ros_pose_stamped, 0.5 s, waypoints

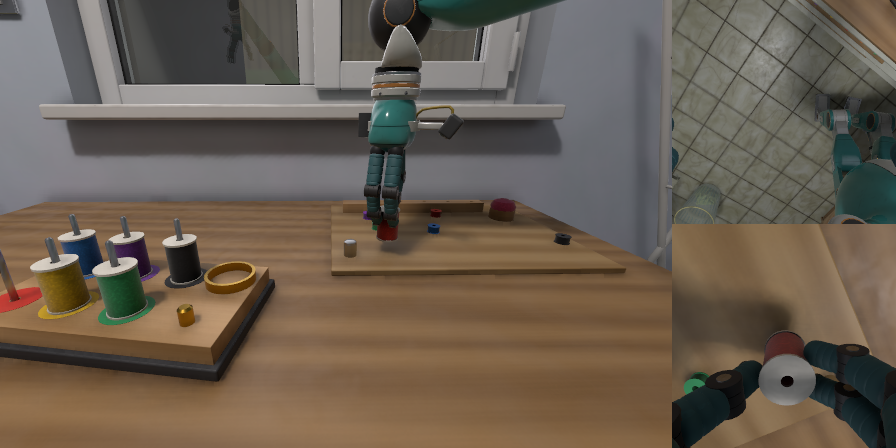R 468 -341 69, 0 -1 -100, -54 84 -1, 23, tips 0 -20 145, 12 20 146, -12 19 146. L 369 379 480, 0 0 -100, 0 -100 0, 126, tips 0 75 145, 12 -74 147, -12 -74 147. Base. Head -34 20. Camera 174 -52 196, 78 -53 -34, -56 -83 0
right_pose: {position: {x: 0.4681, y: -0.3411, z: 0.0689}, orientation: {x: 0.282, y: -0.959, z: 0.006, w: 0.000}}
right_gripper: {position: 0.0230}
right_thumb: {thumb_x: 0.0000, thumb_y: -0.0204, thumb_z: 0.1446}
right_index: {index_x: 0.0115, index_y: 0.0199, index_z: 0.1464}
right_middle: {middle_x: -0.0115, middle_y: 0.0195, middle_z: 0.1465}
left_pose: {position: {x: 0.3695, y: 0.3792, z: 0.4800}, orientation: {x: -1.000, y: 0.000, z: 0.001, w: 0.000}}
left_gripper: {position: 0.1261}
left_thumb: {thumb_x: 0.0000, thumb_y: 0.0751, thumb_z: 0.1454}
left_index: {index_x: 0.0115, index_y: -0.0741, index_z: 0.1465}
left_middle: {middle_x: -0.0115, middle_y: -0.0741, middle_z: 0.1465}
base: {forward: 0.0000, left: 0.0000, turn_left: 0.000}
head: {pan: -0.593, tilt: 0.347}

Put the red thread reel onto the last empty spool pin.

right_pose: {position: {x: 0.4900, y: -0.2533, z: 0.1299}, orientation: {x: 0.229, y: -0.974, z: 0.004, w: -0.004}}
right_gripper: {position: 0.0082}
right_thumb: {thumb_x: 0.0000, thumb_y: -0.0106, thumb_z: 0.1415}
right_index: {index_x: 0.0115, index_y: 0.0122, index_z: 0.1438}
right_middle: {middle_x: -0.0115, middle_y: 0.0119, middle_z: 0.1440}
left_pose: {position: {x: 0.3693, y: 0.3794, z: 0.4800}, orientation: {x: -1.000, y: 0.000, z: 0.001, w: 0.000}}
base: {forward: 0.0000, left: -0.0001, turn_left: 0.000}
head: {pan: -0.591, tilt: 0.347}
